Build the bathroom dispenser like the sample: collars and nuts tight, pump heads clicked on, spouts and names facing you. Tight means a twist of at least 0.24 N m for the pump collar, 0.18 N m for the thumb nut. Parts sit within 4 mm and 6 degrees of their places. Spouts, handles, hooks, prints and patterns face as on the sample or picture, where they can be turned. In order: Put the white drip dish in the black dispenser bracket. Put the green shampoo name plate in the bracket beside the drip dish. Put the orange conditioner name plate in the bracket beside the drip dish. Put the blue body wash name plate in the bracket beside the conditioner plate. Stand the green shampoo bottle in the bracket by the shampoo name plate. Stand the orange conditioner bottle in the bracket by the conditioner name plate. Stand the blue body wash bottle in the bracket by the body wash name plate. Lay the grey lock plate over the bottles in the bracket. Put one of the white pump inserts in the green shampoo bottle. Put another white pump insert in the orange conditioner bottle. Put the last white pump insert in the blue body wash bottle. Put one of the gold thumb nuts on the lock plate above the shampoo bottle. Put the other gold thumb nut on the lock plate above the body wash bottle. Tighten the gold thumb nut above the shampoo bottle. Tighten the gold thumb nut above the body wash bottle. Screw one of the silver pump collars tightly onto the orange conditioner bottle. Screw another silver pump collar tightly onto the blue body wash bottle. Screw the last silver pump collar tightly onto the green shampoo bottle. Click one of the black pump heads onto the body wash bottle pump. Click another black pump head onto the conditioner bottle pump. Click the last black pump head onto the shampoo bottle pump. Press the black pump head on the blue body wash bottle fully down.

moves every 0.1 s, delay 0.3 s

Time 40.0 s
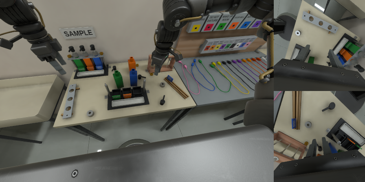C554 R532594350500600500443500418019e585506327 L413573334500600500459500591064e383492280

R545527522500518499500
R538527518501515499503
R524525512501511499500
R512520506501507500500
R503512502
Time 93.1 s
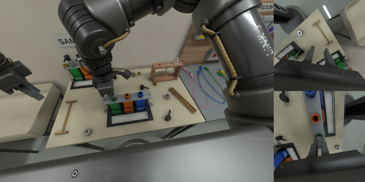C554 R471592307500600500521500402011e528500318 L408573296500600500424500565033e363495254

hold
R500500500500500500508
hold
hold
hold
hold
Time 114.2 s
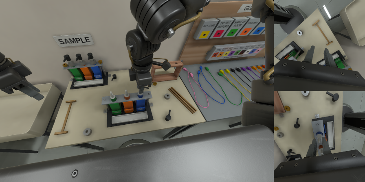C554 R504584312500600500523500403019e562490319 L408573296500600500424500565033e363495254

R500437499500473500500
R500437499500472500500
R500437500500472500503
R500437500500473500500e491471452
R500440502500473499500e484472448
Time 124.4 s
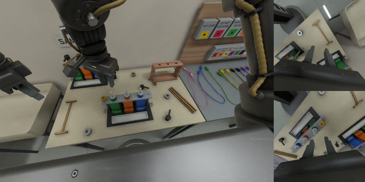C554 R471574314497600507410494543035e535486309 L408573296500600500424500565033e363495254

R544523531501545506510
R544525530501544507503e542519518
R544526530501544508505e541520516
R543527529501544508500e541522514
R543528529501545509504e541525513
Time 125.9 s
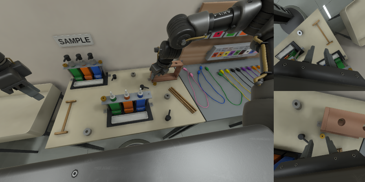C554 R531608355490597524587497549042e593518330 L407572296500600500424500565033e362495254

R500500500
hold
hold
R499508499
R499518498
R499527498
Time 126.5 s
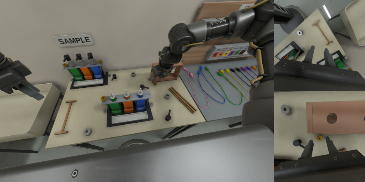C554 R533613356490596525593500537042e595522330 L407572296500600500424500565033e363495254

R500528500
R500526500
R501520499
R500511499
R500504500
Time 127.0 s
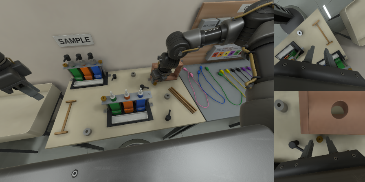C554 R533622356490596525593500537042e594528332 L408572296500600500424500565033e363495254

hold
R500500500501500500480
hold
hold
hold
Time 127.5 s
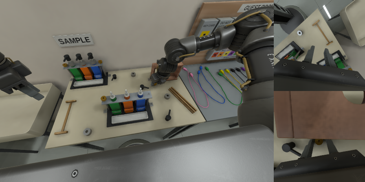C554 R533627356490596525593500537042e594532334 L408572296500600500424500565033e363495254

hold
hold
R500490500
R500479500499499500500
R500467499499494498500e501473493
R499462497499486496500e499467491
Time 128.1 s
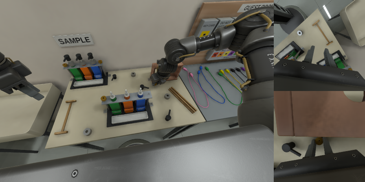C554 R533627356490596526593500537024e594532334 L408572296500600500424500565033e363495254

R496463491498472492500e495467492
R494469485496459489500e492473494
R492475479495450488500e488476495
R490477477494448489500e486477495
R489479474494448491500e486479495
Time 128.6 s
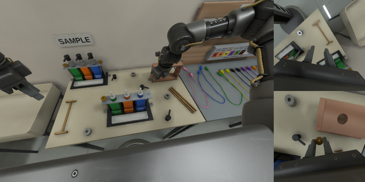C554 R532612354490597521581495559024e594521331 L408572296500600500424500565033e363495254

R488480473493447493500e485480495
R488482472493447495500e486481495
R488483472492447496500
R488483471492446498500
R488483471492447500500
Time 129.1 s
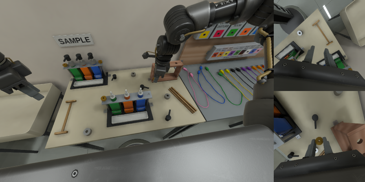C554 R527601342495600505507495600024e588510328 L408572296500600500424500565033e363495254

R488483471491447502500
R488484471491447503500e485486495
R488484471490447505500e485486495
R487485471490448507500e486487495
R488487473490453507500
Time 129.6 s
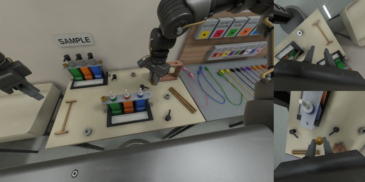C554 R521594329499599489428507569024e581503326 L408572296500600500424500565033e363495254

R490490476492460507500
R493497484494472506500
R496503490496483504500
R499505496
hold
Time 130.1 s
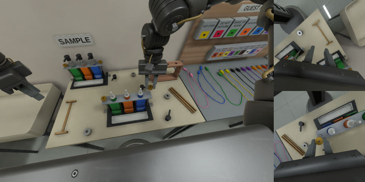C554 R516588316503597475400503499024e574498324 L408573296500600500424500565033e363495254

hold
R500500500500500500500
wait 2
R500506500
R500511500
R500513499
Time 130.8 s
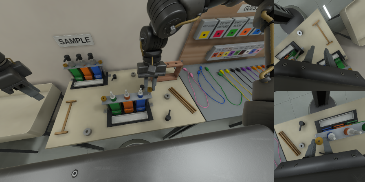C554 R515589314503596473401500489024e573499325 L408573296500600500424500565033e363495254

R500510500
R500507500
R500506500
R500505500
R500505500
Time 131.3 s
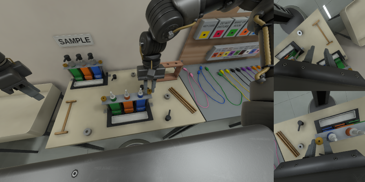C554 R515593314503596473401500489024e572501326 L408573296500600500424500565033e363495254

R500503500
hold
hold
R500500500500500500507
hold
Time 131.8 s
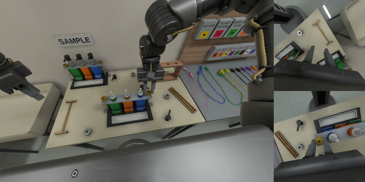C554 R515596314503596473401500489024e572503328 L407573296500600500424500565033e363495254

hold
hold
hold
R500501499503500501500
R500501499506500501500
R500501500511500501500
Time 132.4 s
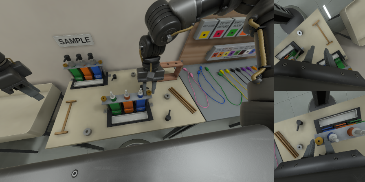C554 R515596314503596473401500489031e572503328 L408573296500600500424500565033e363495254

R500501500514500501500
R500501500514500502500
R500500500513500502500
R500500500510500501500
R500501500507500501500
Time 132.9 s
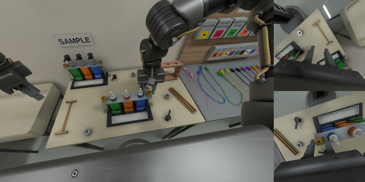C554 R515596314502599487401500489031e571501326 L407573296500600500424500565033e363495254

hold
R500500500
R500499500501500500500
hold
hold
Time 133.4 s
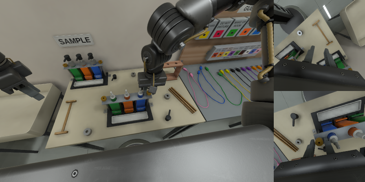C554 R515597314500600500401500489031e570498325 L408573296500600500424500565033e363495254

hold
L511500502
L523500504
L539503507
L550507509
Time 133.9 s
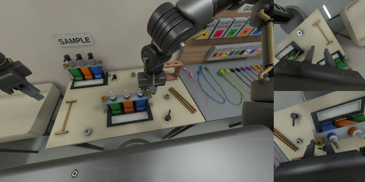C554 R515596314500600500401500488031e569498325 L408573296500600500424500565033e363495254

L558511511e539486541
Re500498498 L560513511e544487543
L560514511e548491544
L560515510e549495544
L558520510500500499500e551501543
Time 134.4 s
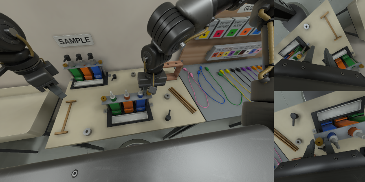C554 R515596314500600500401500488031e569498324 L428575300499600500424499565033e374490267

L555524510e550506541
L542530507
L528534505
L513530502
L504522501
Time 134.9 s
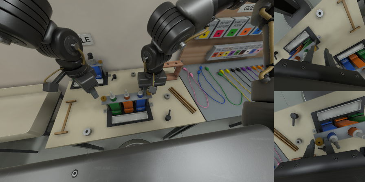C554 R515596314500600500401500488031e569497324 L455584305499600500424500565033e398488288

L500512500
L500507500
hold
hold
hold
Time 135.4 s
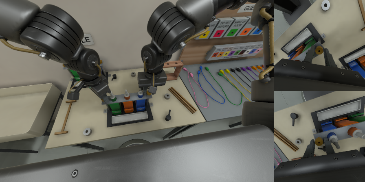C554 R515596314500600500401500488031e569497324 L460596306500600500424500565033e406495298

L499500500500500500489
hold
hold
hold
hold
R500500500
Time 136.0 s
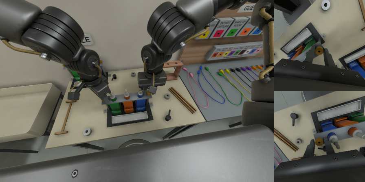C554 R515596314500600500401500488031e569497324 L460596306500600500424500565025e406496299

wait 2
R500500500500511500492 L500500500500511500500
R500500500499524500500 L500500500500524500500
R500500500499540500500e500499500 L500500500500541500500e501498499
R500500500500551500500 L500500500500553500500
R500500500500558500500 L500500500500560500500
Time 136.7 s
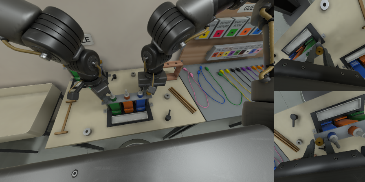C554 R515596314500600500400500496031e569497324 L460596306500600500430500571025e406496299

R500500500500561500500e499500500 L500500500500562500500e499500499
R500500500500561500497 L500500500500562500500
R500500500500558500500 L500500500500559500500
R500500500500546500500e499499500 L500500500500547500500e499500500
R500500500500532500500 L500500500500533500500
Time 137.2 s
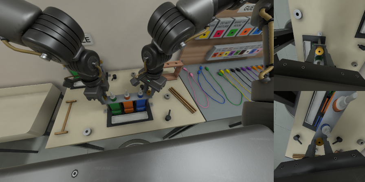C554 R515596314500600500433500574024e570497324 L460596306500600500511500599025e406496299

R500500500500523500500 L500500500500523500500
R500500500500520500500 L500500500500521500500
R500500500500520500500 L500500500500520500500
R500500500500522500500 L500500500500522500500
R500500500500534500500e499499499 L500500500499535500500e500499499
